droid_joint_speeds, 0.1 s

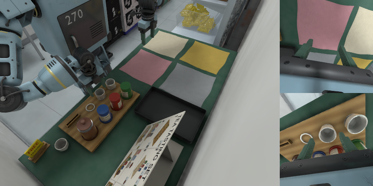R joints 44 45 -71 134 46 -98 86, 256 -167 82, 6 0 -100, 11 99 1, 70. L joints 72 55 -76 133 75 -95 76, 304 218 186, 1 1 -100, 1 100 1, 74. Torso joints 520. Base. Camera 777 -453 729, -40 48 -78, 80 60 -4

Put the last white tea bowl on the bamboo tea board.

[0.06, 0.13, 0.20, 0.27, 0.19, -0.18, 0.20, 0.34, 0.00, 0.00, 0.00, 0.00, 0.00, 0.00, 0.00, 0.33, 0.000, 0.000, 0.000, 0.00]
